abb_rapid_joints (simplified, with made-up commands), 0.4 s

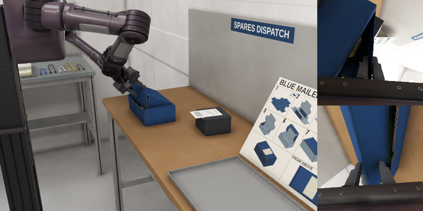R joints 82 21 -122 114 -18 -56 52, 436 63 973, 63 38 -68, -73 -1 -68, 39. L joints 21 63 -65 97 0 31 -24, 468 131 965, 44 -88 -21, 43 0 90, 8. Torso joints 855. Base. Camera 123 -1433 1447, 25 91 -34, 96 -27 -3
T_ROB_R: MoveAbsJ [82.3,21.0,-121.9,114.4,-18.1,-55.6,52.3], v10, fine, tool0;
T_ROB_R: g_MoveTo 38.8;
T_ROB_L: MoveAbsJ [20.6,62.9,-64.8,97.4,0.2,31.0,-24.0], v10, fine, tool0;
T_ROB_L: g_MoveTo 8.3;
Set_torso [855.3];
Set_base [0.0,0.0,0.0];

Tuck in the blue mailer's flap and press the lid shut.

T_ROB_R: MoveAbsJ [83.1,19.3,-126.0,114.0,-11.6,-57.4,49.4], v50, fine, tool0;
T_ROB_R: g_MoveTo 37.1;
T_ROB_L: MoveAbsJ [19.7,62.2,-65.0,96.6,1.9,32.0,-25.8], v20, fine, tool0;
T_ROB_L: g_MoveTo 22.3;
Set_base [0.0,-0.1,0.0];
